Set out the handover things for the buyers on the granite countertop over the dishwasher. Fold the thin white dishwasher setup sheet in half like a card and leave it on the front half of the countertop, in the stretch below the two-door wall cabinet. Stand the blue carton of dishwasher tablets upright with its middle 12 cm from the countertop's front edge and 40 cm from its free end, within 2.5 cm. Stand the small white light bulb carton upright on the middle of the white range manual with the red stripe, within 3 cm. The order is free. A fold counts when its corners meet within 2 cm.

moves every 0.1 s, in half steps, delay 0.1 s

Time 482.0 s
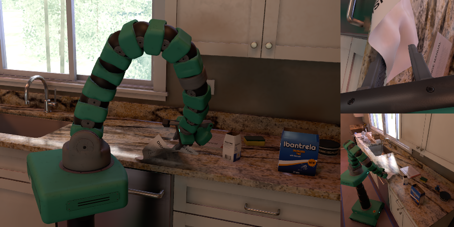C515 R510629606476575562481434572036e510527540

R493476501472522498500
R491476509470522497500
R490478520470520499500
R492478530471520500500
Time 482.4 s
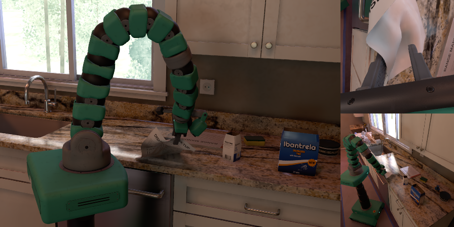C515 R508624607487587547494452587036e496513558

R492482534472522498500e434464624
R492480534472522498500e423472627
R492478536472520498500
R492480536472520498500
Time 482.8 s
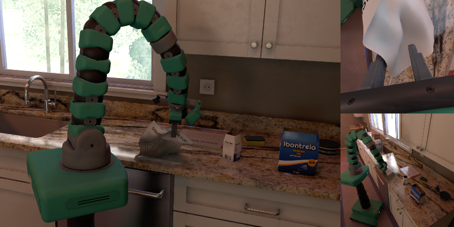C515 R507620614495596529509472596036e479506585

R492480536472522498500
R488480534471522500500
R490482531476518499500
R492486525478516500500
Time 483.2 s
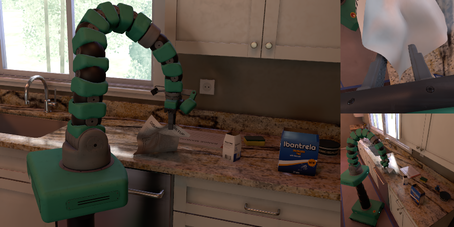C515 R506616621500600509524492597036e461511607

R494488517484514501500
R496492513489508499500
R498494504496504500500
hold
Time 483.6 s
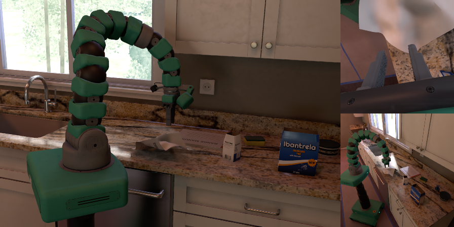C515 R505615624500600499531501595036e455515613

hold
hold
R500498500
hold
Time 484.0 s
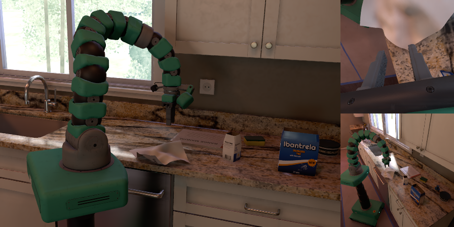C515 R505615624500600500531500595036e456515613

R500498500
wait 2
R500498500
R499500502500502500540
R496506505500508500540
R491514509500516500540
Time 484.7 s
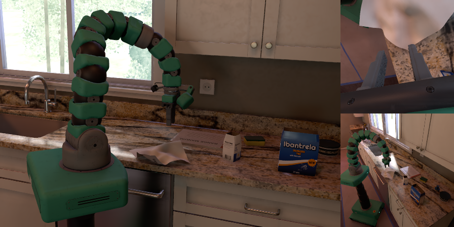C515 R505616625500600500534500594041e456515614

R488520512500524500540
R484526515500528500538
R482528518500530500500
R482530518500534500500
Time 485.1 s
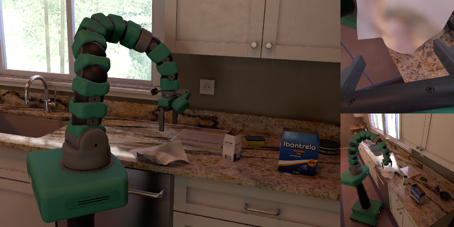C515 R502621627500600500549500587110e455518616

R482532518500534500500
R481530516500534500500
R481530517500532500500
R482530518500532500500
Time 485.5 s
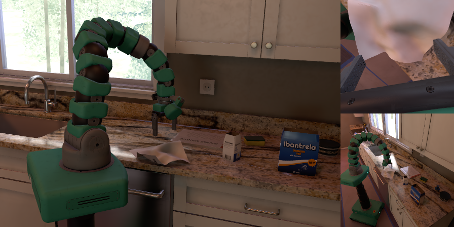C515 R499628631500600500570500571110e452524620

R484530519500534500500
R485528517502534501500e490530517
R483530516502532501500e493524514
R483534516500528500500e506514516
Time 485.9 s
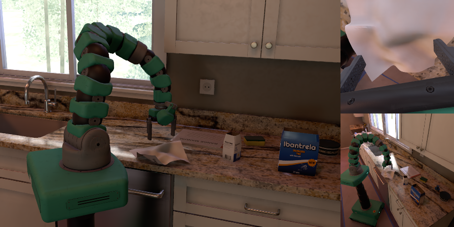C515 R496635635500600500586500552110e450530624

R488542512500522500500e516514517
R492544507500514500500e519518516
R498538504e518518513
R497534501e514518511
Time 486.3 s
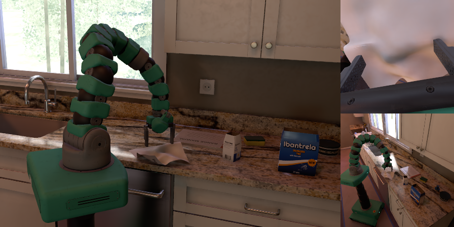C515 R493645638499600500592501539110e453535629

R500532500e514518511
R499530502
R499530502
R500530500
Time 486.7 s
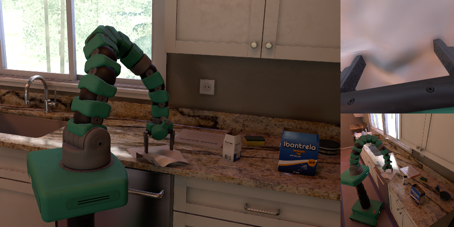C515 R493653638500600500592501539110e457539631

R500526500
R500524500
R498520499
R500514500
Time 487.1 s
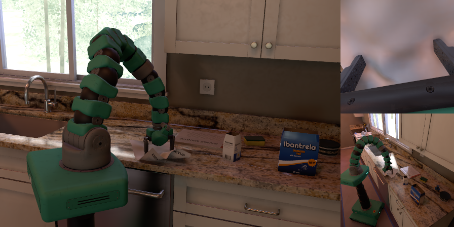C515 R493658638500600500592500539110e460542633

hold
hold
hold
hold
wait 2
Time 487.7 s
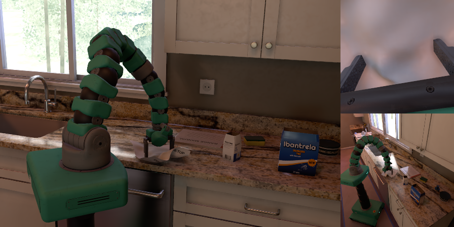C515 R493658638500600500592500539110e460542633

hold
hold
hold
hold
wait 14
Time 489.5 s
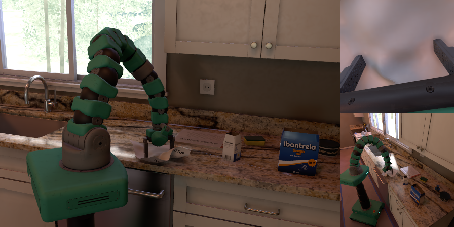C515 R493658638500600500592500539110e460542633

hold
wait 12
R498492499
R498474499502498501500
R499452497502496501500
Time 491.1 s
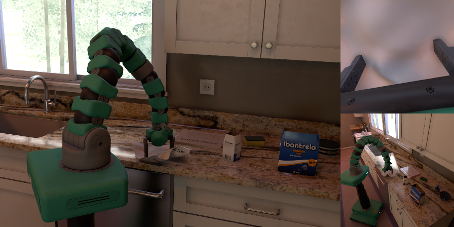C515 R493657638500600500592500539110e459540632

R500440496499494502500
R498442490497488501500
R499446484500480500500
R496458480500474500500
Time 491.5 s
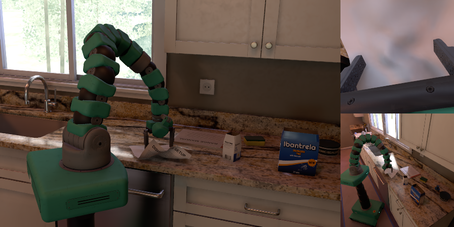C515 R493647637500600500590500544110e455535629

R495472478500472500500e490484484
R496478476497472501500e492484485
R497476474498472499500e497480483
R498476477500470500500e498478481
